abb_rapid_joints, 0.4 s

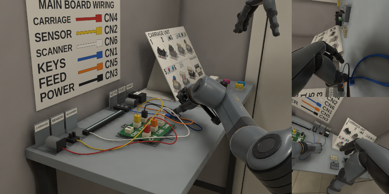R joints 92 51 -61 123 71 -98 89, 505 12 309, 0 0 -100, 100 0 0, 96, tips 17 -13 122, 29 106 123, 6 107 125, -18 107 121. L joints 26 38 -41 97 15 -28 -19, 695 120 35, 75 14 -65, -36 91 -22, 17, tips 17 -23 123, 26 -69 125, 6 -44 75, -13 -40 67. Torso joints 607. Base. Camera 48 828 378, 72 -62 -31, -65 -76 3
T_ROB_R: MoveAbsJ [92.2,50.8,-60.6,123.0,71.0,-97.9,88.8], vmax, fine, tool0;
T_ROB_R: g_MoveTo 96.0;
T_ROB_R: Set_thumb [16.8,-12.7,121.9];
T_ROB_R: Set_index [29.1,105.9,123.5];
T_ROB_R: Set_middle [5.6,107.0,124.6];
T_ROB_R: Set_ring [-18.0,106.8,121.1];
T_ROB_L: MoveAbsJ [26.3,37.9,-40.5,96.8,15.2,-28.4,-18.9], vmax, fine, tool0;
T_ROB_L: g_MoveTo 16.6;
T_ROB_L: Set_thumb [17.4,-23.4,123.2];
T_ROB_L: Set_index [25.6,-69.4,124.7];
T_ROB_L: Set_middle [5.6,-43.6,74.7];
T_ROB_L: Set_ring [-13.1,-40.1,66.8];
Set_torso [607.5];
Set_base [0.0,0.0,0.0];

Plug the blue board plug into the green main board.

T_ROB_L: MoveAbsJ [25.4,42.0,-40.2,97.6,18.5,-25.8,-19.7], vmax, fine, tool0;
T_ROB_L: g_MoveTo 16.7;
T_ROB_L: Set_thumb [17.2,-23.3,123.2];
T_ROB_L: Set_index [25.8,-69.4,124.7];
T_ROB_L: Set_middle [5.6,-43.6,74.8];
T_ROB_L: Set_ring [-13.3,-39.9,66.1];
